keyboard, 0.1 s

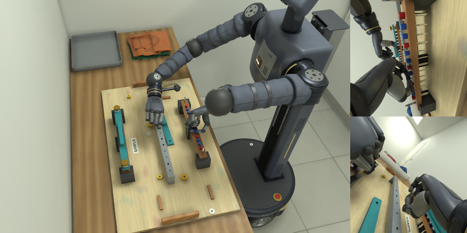R -59 1034 852, -6 78 -62, 16 -61 -78, 8, tips 18 30 106, 18 64 107, 6 44 74, -10 40 66, -22 39 60. L 96 1055 845, -20 57 -80, 97 3 -22, 2, tips 19 -34 106, 19 -56 108, 6 -45 62, -10 -43 56, -22 -42 51. Base. Camera 1143, 1 75 67, 100 -1 0

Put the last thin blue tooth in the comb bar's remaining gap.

L> x2
